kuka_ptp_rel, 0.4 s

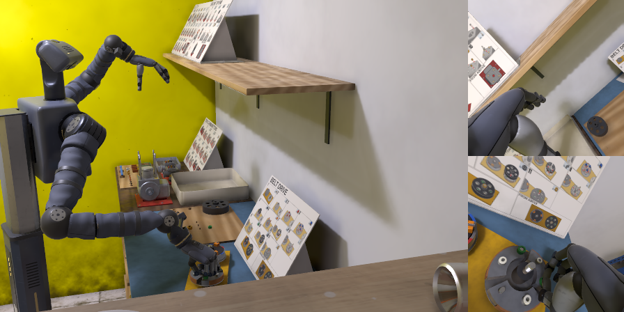R joints -44 36 38 110 27 -52 38, 283 -589 843, 4 -1 -100, 71 -70 4, 0, tips 18 41 105, 20 51 107, 7 43 73, -10 40 65, -21 39 58. L joints 110 36 -60 113 80 -92 48, 469 73 1373, 25 -6 -97, -85 46 -25, 96, tips 15 12 123, 21 -106 124, 4 -106 125, -13 -107 122, -28 -104 102. Torso joints 769. Camera -460 -1789 1609, 56 79 -26, 81 -58 -1

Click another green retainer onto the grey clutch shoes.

R: PTP_REL {A1 1.30, A2 -0.22, A3 -1.58, A4 -2.26, A5 -0.69, A6 1.51, A7 -0.34}
R: SET_thumb({thumb_x 2.8, thumb_y 18.2, thumb_z -14.1})
R: SET_index({index_x 3.4, index_y -15.8, index_z -14.3})
R: SET_middle({middle_x 0.0, middle_y 0.1, middle_z -2.4})
R: SET_ring({ring_x 0.1, ring_y -0.1, ring_z -3.9})
R: SET_little({little_x 0.8, little_y 1.0, little_z -1.9})
L: PTP_REL {A1 -0.13, A2 0.39, A3 0.13, A4 0.40, A5 0.08, A6 0.06, A7 0.05}
